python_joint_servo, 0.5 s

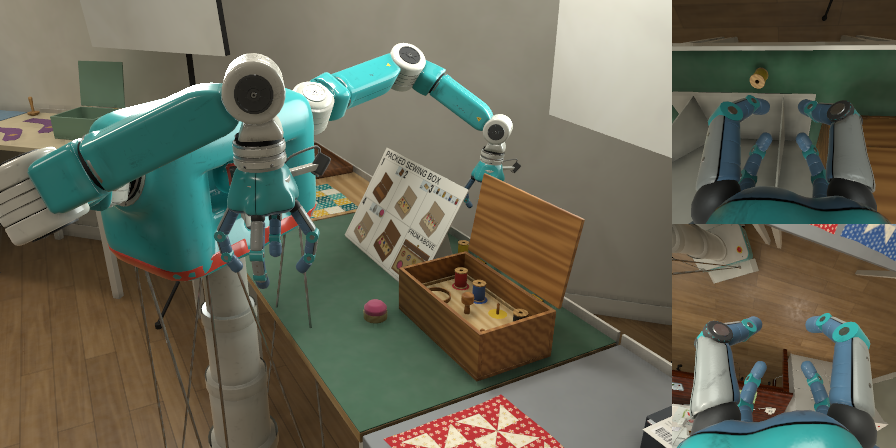R joints 88 68 -54 89 -78 112 -78, 469 -331 475, 1 0 -100, 52 -85 1, 65, tips 0 -40 123, 39 0 123, 0 39 123, -40 0 123. L joints 60 99 -96 80 -64 64 0, 311 651 177, -11 -7 -99, 96 27 -13, 46, tips 0 30 123, 30 0 123, 0 -30 123, -30 0 123. Torso joints 562. Base. Camera 956 -824 825, -56 72 -40, 80 60 -3
right.servo_j([1.531, 1.190, -0.948, 1.550, -1.365, 1.962, -1.363])
right.gripper.move(0.065)
right.move_thumb(0.000, -0.040, 0.123)
right.move_index(0.039, 0.000, 0.123)
right.move_middle(0.000, 0.039, 0.123)
right.move_ring(-0.040, 0.000, 0.123)
left.servo_j([1.039, 1.719, -1.669, 1.394, -1.123, 1.108, 0.007])
left.gripper.move(0.046)
left.move_thumb(0.000, 0.030, 0.123)
left.move_index(0.030, 0.000, 0.123)
left.move_middle(0.000, -0.030, 0.123)
left.move_ring(-0.030, 0.000, 0.123)
torso.move(0.562)
base.move(0.000, 0.000, 0.000)

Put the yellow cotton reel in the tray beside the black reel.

right.servo_j([1.532, 1.190, -0.948, 1.547, -1.364, 1.964, -1.364])
right.move_index(0.040, 0.000, 0.123)
right.move_ring(-0.039, 0.000, 0.123)
left.servo_j([0.878, 1.638, -1.782, 1.256, -0.959, 0.901, -0.206])
left.move_middle(0.000, -0.030, 0.124)
torso.move(0.561)
